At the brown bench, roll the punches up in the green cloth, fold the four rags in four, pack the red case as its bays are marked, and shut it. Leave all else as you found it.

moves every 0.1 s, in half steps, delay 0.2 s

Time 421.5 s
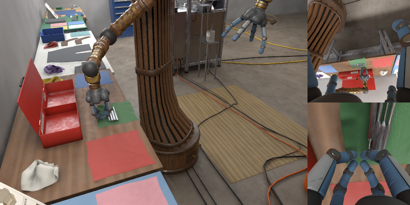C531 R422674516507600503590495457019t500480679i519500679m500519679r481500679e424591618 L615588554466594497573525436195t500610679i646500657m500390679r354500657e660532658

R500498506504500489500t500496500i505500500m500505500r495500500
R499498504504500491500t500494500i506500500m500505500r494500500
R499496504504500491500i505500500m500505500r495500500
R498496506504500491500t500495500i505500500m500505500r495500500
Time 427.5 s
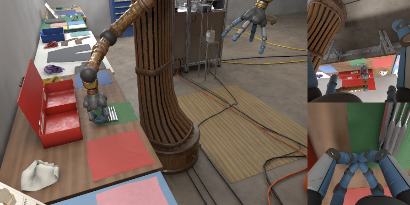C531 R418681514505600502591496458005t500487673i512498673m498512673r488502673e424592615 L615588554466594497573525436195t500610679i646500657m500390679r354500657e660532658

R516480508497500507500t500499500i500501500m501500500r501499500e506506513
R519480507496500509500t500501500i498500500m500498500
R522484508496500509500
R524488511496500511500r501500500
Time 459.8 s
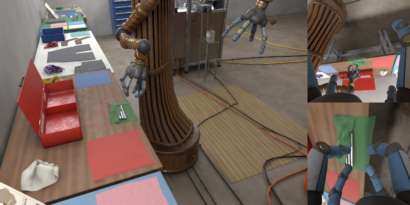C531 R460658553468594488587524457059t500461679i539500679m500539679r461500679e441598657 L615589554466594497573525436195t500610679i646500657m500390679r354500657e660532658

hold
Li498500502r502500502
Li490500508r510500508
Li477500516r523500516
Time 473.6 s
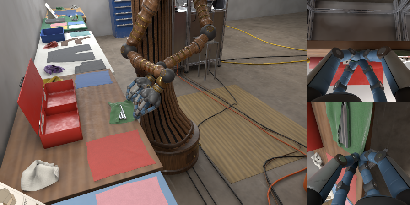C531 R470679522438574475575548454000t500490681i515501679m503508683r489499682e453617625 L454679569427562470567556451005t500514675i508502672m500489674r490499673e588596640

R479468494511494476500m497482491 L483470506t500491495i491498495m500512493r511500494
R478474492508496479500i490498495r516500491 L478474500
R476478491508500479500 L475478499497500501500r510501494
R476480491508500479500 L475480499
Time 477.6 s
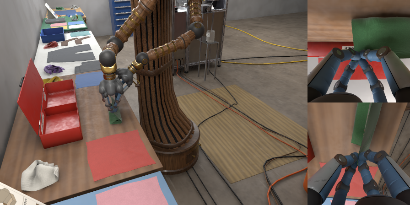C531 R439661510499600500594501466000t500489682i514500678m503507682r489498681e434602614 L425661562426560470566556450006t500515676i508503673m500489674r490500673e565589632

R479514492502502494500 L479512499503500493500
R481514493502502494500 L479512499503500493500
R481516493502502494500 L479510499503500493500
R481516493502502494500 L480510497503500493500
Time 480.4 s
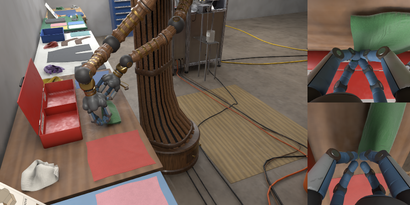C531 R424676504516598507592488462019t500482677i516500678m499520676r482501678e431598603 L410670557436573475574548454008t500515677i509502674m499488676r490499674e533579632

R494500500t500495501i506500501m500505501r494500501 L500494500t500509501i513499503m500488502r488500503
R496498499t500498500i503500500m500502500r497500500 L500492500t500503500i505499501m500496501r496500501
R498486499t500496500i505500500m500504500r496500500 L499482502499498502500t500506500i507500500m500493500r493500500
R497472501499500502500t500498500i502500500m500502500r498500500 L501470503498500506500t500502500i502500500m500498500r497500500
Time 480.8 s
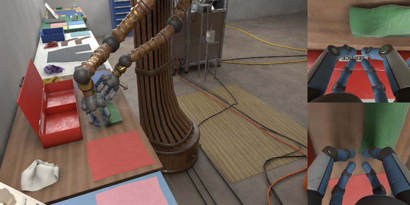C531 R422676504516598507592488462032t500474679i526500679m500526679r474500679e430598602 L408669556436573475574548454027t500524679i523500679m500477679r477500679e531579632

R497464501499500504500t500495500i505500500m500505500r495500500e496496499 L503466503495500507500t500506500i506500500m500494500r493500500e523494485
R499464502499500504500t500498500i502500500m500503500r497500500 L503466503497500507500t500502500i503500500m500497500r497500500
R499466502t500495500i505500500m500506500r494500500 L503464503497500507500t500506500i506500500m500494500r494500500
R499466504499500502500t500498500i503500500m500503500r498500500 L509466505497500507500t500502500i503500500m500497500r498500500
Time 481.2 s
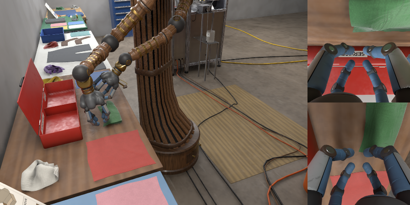C531 R421672504515599506592489462039t500471679i529500679m500529679r471500679e429597602 L407664556435571473573550453038t500529679i529500679m500472679r471500679e535578630

R504472508499502504500t500494500i506500500m500506500r494500500 L532470516498498506500t500505500i505500500m500494500r495500500
R512478513t500498500i503500500m500502500r498500500 L558474532499494504500t500502500i503500500m500497500r497500500
R517480517499500502500t500493500i507500500m500506500r493500500 L573474540499494504500t500505500i505500500m500495500r495500500
R515480516499500502500t500498500i503500500m500502500r497500500 L575472539498494506500t500503500i503500500m500497500r497500500
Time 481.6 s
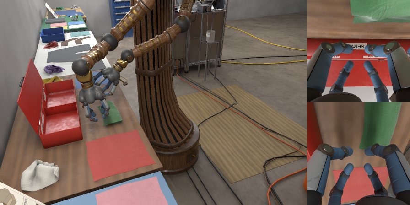C531 R421665504512599505592490462049t500466679i534500678m500534679r466500679e428596604 L410657557432567471571552453048t500534679i534500679m500466679r466500679e545578628

R513482516499500502500t500493500i507500500m500507500r493500500 L573476538499494504500t500505500i505500500m500495500r495500500
R513482516499502502500t500498500i502500500m500503500r498500500 L569476539500494504500t500502500i503500500m500497500r497500500e581530522
R511482517499502502500t500493500i507500500m500508500r493500500 L567476538500494504500t500504500i504500500m500496500r496500500e578528527
R511482515499500504500t500498500i502500500m500503500r497500500 L570476537499492504500i503500500e574532532
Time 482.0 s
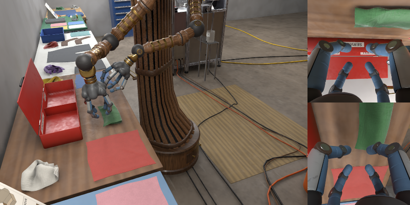C531 R424661507511599504592492462059t500460679i540500679m500539679r460500679e428596608 L426651565431564466572553456057t500539679i538500679m500461679r462500679e568587630

R513482516t500493500i507500500m500507500r493500500 L570476537499492504500t500504500i504500500m500496500r496500500e571532537
R513482518499502502500t500498500i503500500m500502500r498500500 L571474537499494502500e567528538
R511484517499502502500t500493500i507500500m500507500r493500500 L571478537504494495500t500503500i503500500m500497500r497500500e559514531
R510490519499502504500t500498500i502500500m500502500r497500500 L571486539508492490500i503500500m500497500r497500500e551504519
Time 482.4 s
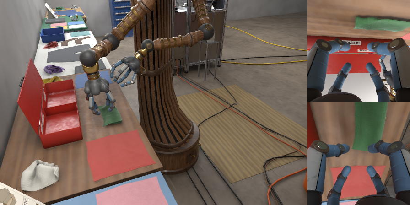C531 R426657510508600503592493461071t500455679i545500679m500545679r455500679e429597612 L440646572432562461573555460066t500543679i543500679m500457679r458500679e586594638

R510494519499502504500t500493500i507500500m500507500r493500500 L571486537509492486500t500502500
R510496519499502504500t500498500i502500500m500502500r498500500e494494517 L573486538510492485500t500502500i502500500m500498500r497500500
R509494521499502504500t500493500i507500500m500507500r493500500 L573484538510492485500m500498500r498500500
R509494521499500504500t500498500i502500500m500502500r498500500 L571486539511492487500t500502500i502500500m500498500r498500500
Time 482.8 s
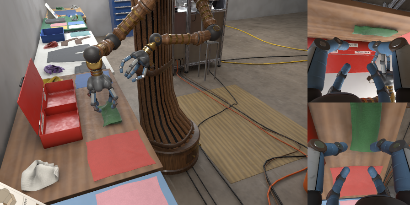C531 R428655514506600502591495460082t500449679i550500679m500551679r449500679e430599616 L456642580437567460578553466072t500546679i546500679m500454679r454500679e598597645

R509494521499500504500t500494500i507500500m500507500r493500500 L571488539511490487500
R509494521499502504500t500499500i503500500m500502500r498500500 L573488540510492485500t500502500i502500500m500498500r498500500
R508494520499502504500t500494500i507500500m500507500r493500500 L573486540510492485500i502500500
R508494518499502504500t500493500i507500500m500507500r493500500 L568486536509492486500
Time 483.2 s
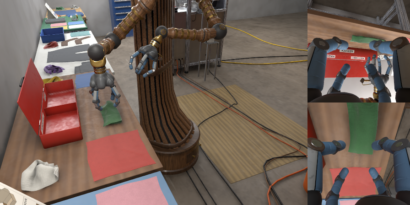C531 R430654518503600501591498459093t500443679i556500679m500556679r444500679e430598621 L472638588447575461585547476076t500548679i548500679m500452679r452500679e608596648

R507496511 L541494522508496490500
L514500509
hold
L499500502501500498500
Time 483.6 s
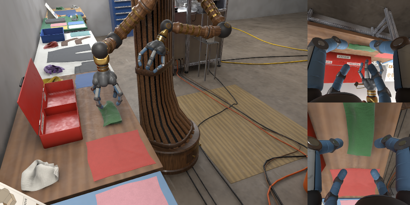C531 R432653521500600499591500458108t500436679i563500679m500563679r437500679e431599625 L486636595455581462589541483079t500550679i550500679m500450679r450500679e616594651

hold
R500500506m500501500r499500500
R503514516
R504530525t500499500i501500500
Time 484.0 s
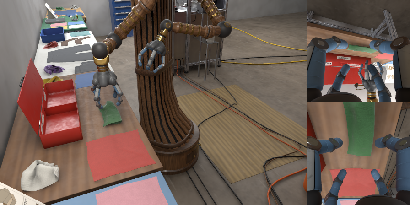C531 R432654521500600500591499458110t500435679i564500679m500564679r436500679e431599624 L486636595456582463590540483079t500550679i550500679m500450679r450500679e616594650

R504538529m500501500r499500500
R503540531t500498500i502500500m500502500r498500500 L499500502
R501538530
R501538530i502500500m500502500
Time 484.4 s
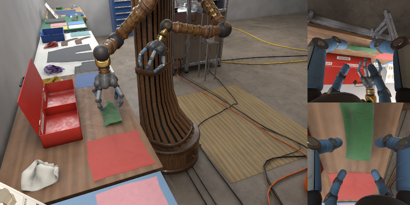C531 R432659525500600500591499458111t500435679i565500679m500565679r435500679e433601629 L486636595456582463590540483079t500550679i550500679m500450679r450500679e616594650

R504538529
R503536527
R502530518
R501524509
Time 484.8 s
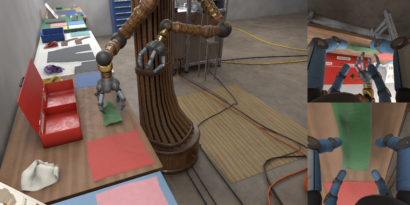C531 R433667531500600500591499458114t500433679i566500679m500567679r434500679e437603636 L486636595456582463590540483079t500550679i550500679m500450679r450500679e615594650

R501520503
R501520503e508508495
R501520503e510510495
R501520503
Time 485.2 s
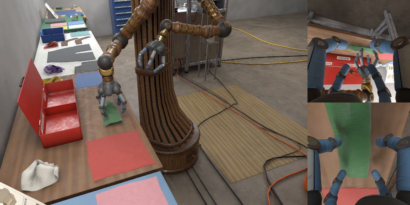C531 R433674534501600500591499458114t500433679i567500679m500567679r433500679e439604638 L486636595456582463590540483079t500550679i550500679m500450679r450500679e615594650

R501520503
R501518503
R499510502
R499502502
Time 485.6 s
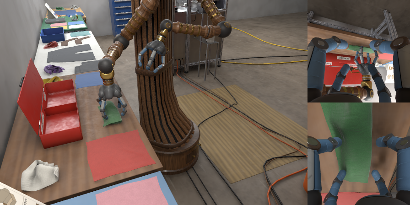C531 R433679534501600500591499458114t500433679i567500679m500567679r433500679e441606638 L486636595456582463590540483079t500550679i550500679m500450679r450500679e615594650

hold
Rt500502500i498500500m500498500r502500500
Rt500505499i494500499m500494499r506500499
R499498502t500509498i488500498m500488498r512500498
Rt500511498i485500498m500485498r515500498
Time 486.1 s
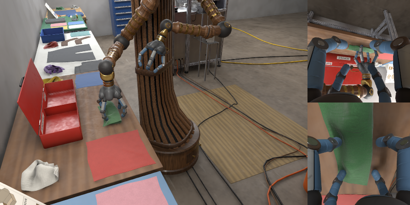C531 R433681534500600500591499458114t500433679i567500679m500567679r433500679e441606638 L486636595456582463590540483079t500550679i550500679m500450679r450500679e615594650

hold
R499500502t500505500i495500500m500495500r506500500
R497500501
Rt500500501i501499501m500501501r499500501
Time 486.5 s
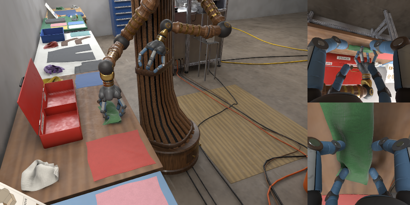C531 R433681534500600500591499458088t500445677i553501677m500553677r447500677e441606638 L486636595456582463590540483079t500550679i550500679m500450679r450500679e615594650

Rt500496501i504499501m500505501r495500501
Rt500494501i507499501m500507501r493500501
Ri506499501m500507501r493500501
R499498502r495500501
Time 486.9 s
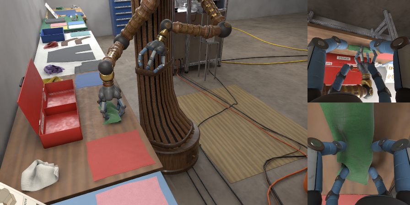C531 R433681533500600500591499458088t500445678i554501678m500553678r447500678e441606638 L486636595456582463590540483079t500550679i550500679m500450679r450500679e615594650

Ri501500500m499500500r499500500
R499498502t500504499i494500499m500493499r507500499
Rt500508499i488500498m500487498r513500498
Rt500501501i499500501m500500501r501500501
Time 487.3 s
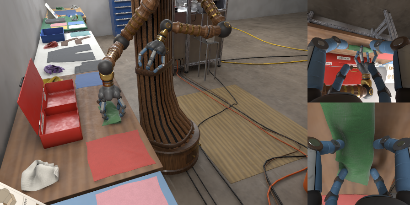C531 R432681533500600500591499458099t500441679i559500679m500559679r440500679e441606638 L486636595456582463590540483079t500550679i550500679m500450679r450500679e615594650

Rt500501500i497500500m500497500r502500500
R497500501t500506499i492499499m500492499r508500499
Rt500510498i486499497m500486497r513500497
R497500501t500510498i486499497m500486497r514500497
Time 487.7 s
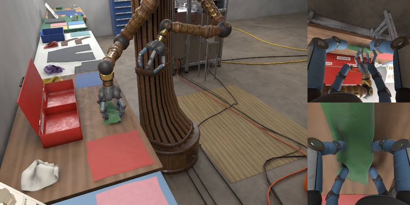C531 R432681533500600500591499458090t500445679i554501678m500554679r446500678e441606638 L486636595456582463590540483079t500550679i550500679m500450679r450500679e615594650

Rt500509498i488499497m499488497r512501497
R497500501i490498498r509501498
Ri490497497r508502498
Rt500508499i490496498m498490498r508502498
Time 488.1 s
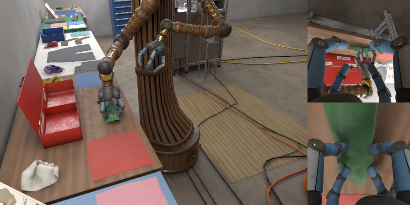C531 R432681533500600500591499458074t500451677i546503677m502545677r456498677e441606637 L486636595456582463590540483079t500550679i550500679m500450679r450500679e615594650

R497502501i489496497r508503498
Rt500509498i488496497m498489497r509503498
Rt500509497i487496496m498488496r510503497
R500504500m497488497
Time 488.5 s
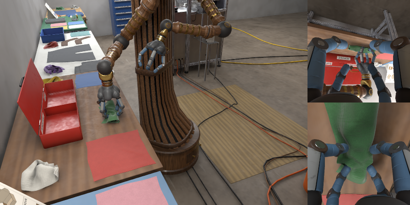C531 R431680533501600500591499458070t500453678i545504677m503543677r458497677e440605637 L486636595456582463590540483079t500550679i550500679m500450679r450500679e615594650

Rt500509497i486495496
R497504501r509504497
hold
Rt500509498
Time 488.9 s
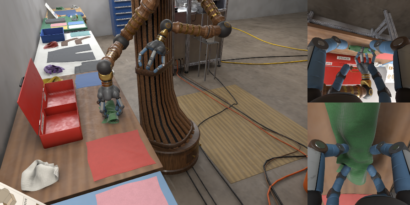C531 R431680533501600500591499458068t500454678i545505678m503542677r460496677e440605637 L486636595456582463590540483079t500550679i550500679m500450679r450500679e615594650

R497506501t500509498m497489497r507504498
hold
R498506499i486494496r507504498
Rt500509497
hold
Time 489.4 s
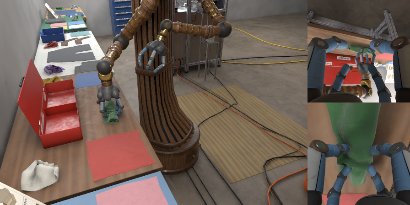C531 R431680533501600499591499458066t500456678i544506678m503541677r463497676e440605637 L486636595456582463590540483079t500550679i550500679m500450679r450500679e615594650

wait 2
Rt500512496i481494493m497484494r511503496
Rt500513496i480494493m497483494r512503496
R499504502t500513496i480494493
Rt500513496i480493493m496483494r510504497
Ri481493493m496484494r507503498
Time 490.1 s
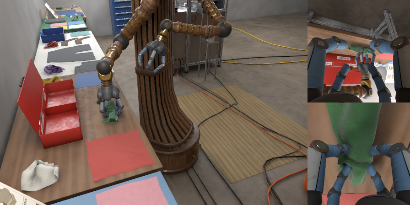C531 R431680533501600499591499458063t500457677i543507678m504540677r466496675e440605637 L486636595456582463590540483079t500550679i550500679m500450679r450500679e615594650

R499504502t500513496i481492493m496484494
R499500502m496484494r506503498
R499496502500500500500m496483494
R501492503t500512496i482492494r506503499
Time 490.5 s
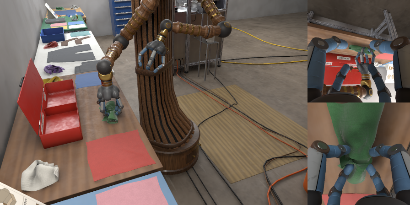C531 R431680533500600500591500458059t500459677i540508677m504537677r472497673e440605637 L486636595456582463590540483079t500550679i550500679m500450679r450500679e615594650

R502490501t500508498i492494498m498494498r499501502
R504486501t500505499i495497500m500498500r499501502
R503484503t500504500i497499500m500497500r502500500
R502484505t500505499i495500499m500495499r505500499
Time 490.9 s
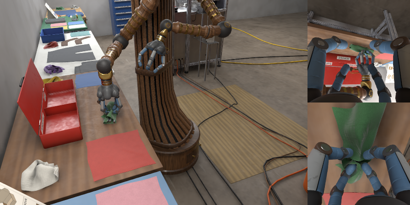C531 R431678533500600500591500458034t500469674i524501672m500523672r477500672e439605637 L486636595456582463590540483079t500550679i550500679m500450679r450500679e615594650

R501484503t500506499i494500498m500493498r507500498
R501484503t500506499i493500498m500493498r507500498
R502486501r506500498
R502490501t500502500i498500500m500498500r502500500
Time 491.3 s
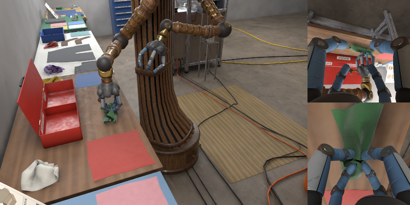C531 R431675533500600500591500458025t500475674i520500672m500519672r480500672e439604637 L486636595456582463590540483079t500550679i550500679m500450679r450500679e615594650

R501494503t500499502i503500503m500503503r498500503
Rt500497502i506500504m500506504r495500504
Rt500496502i507500504m500506504r494500503
Rt500497502i506500504m500506504r494500503
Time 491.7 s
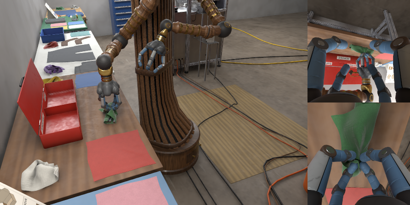C531 R432673533500600500591500458019t500477674i517500672m500516672r483500672e438604637 L486636595456582463590540483079t500550679i550500679m500450679r450500679e615594650

Rt500498502i504500503
Rt500494502i509500503m500510503r490500503
R502500501
hold
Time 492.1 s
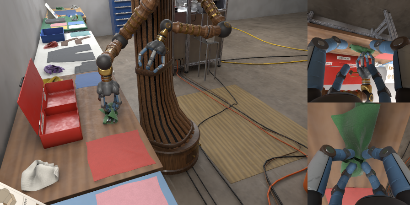C531 R431673533500600500591500458030t500473677i524500677m500523677r476500676e438604637 L486636595456582463590540483079t500550679i550500679m500450679r450500679e615594650

hold
R501498503
hold
hold
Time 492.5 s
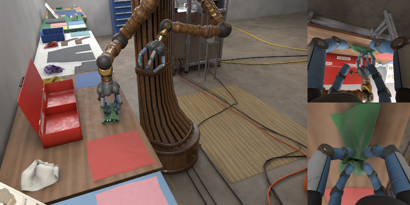C531 R432673533500600500591500458044t500468678i532500679m500532679r468500678e438604637 L486636595456582463590540483079t500550679i550500679m500450679r450500679e615594650

R499504502t500499500i501500500m500501500
R499508502
R499510502
R499508502t500499500i501500500m500501500r498500500
R499508502m500501500
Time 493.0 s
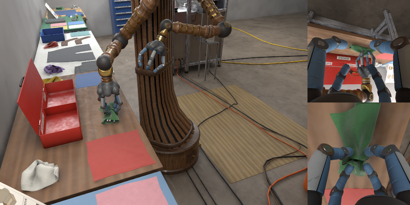C531 R432674533500600500591500458045t500467678i532500679m500532679r468500678e439604637 L486636595456582463590540483079t500550679i550500679m500450679r450500679e615594650

R499508502t500497500i503500500m500503500r496500500
R499506502m500503500
R499504502t500497500i503500500m500503500
R499504502t500497500i504500500m500504500r497500500
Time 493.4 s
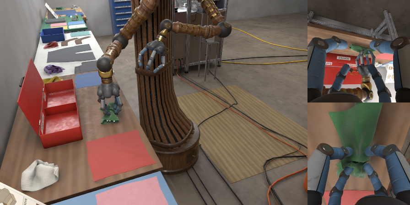C531 R431676533500600500591500458048t500466678i534500679m500534679r466500678e439604637 L486636595456582463590540483079t500550679i550500679m500450679r450500679e615594650

R499504502t500497500r497500500
R499502502t500496500i504500500m500504500r496500500
R499502502m500503500
R499502502t500496500i505500500m500505500r495500500
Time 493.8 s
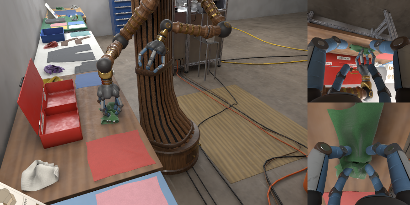C531 R431678533500600500591500458056t500462678i538500679m500538679r462500678e439605637 L486636595456582463590540483079t500550679i550500679m500450679r450500679e615594650

R500504500i503500500m500503500
R500504500t500495500i505500500m500505500r492499501
R499506502t500497500m500503500
R501506503t500494500i506500500m500505500r489499502
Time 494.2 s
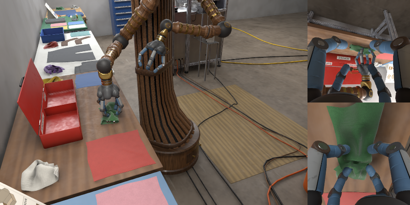C531 R431678533500600500591500458065t500458678i542500679m500542679r460500677e439605637 L486636595456582463590540483079t500550679i550500679m500450679r450500679e615594650

R501506503t500497500i505500500r488499503
R504508501t500496500i506500500m500505500r485499503
R504510501i503500500r484499503
R503510503t500496500i503500500m500504500r481500503
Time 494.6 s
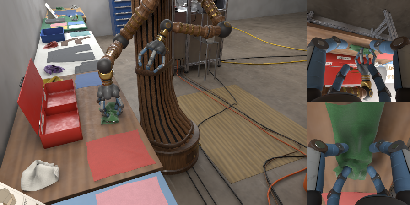C531 R431679533500600499591500458076t500452678i548500679m500547679r457500677e440605637 L486636595456582463590540483079t500550679i550500679m500450679r450500679e615594650

R503512503i502500500m500503500r481500504
R504512501t500496500i504500500m500504500r479501504
R504514501r479501504
R503514503t500496500i505500500m500505500r477501504
